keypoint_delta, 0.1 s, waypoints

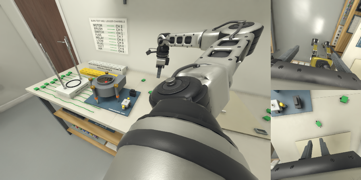R 153 311 560, 0 100 0, 26 1 96, 25. L -304 51 -131, 0 100 0, 41 0 91, 110. Base. Head -66 38. Camera 493, 0 62 79, 100 0 0

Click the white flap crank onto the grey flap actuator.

R502500499498500500499500500 L503500498499500500499500500 B460500499 E504499
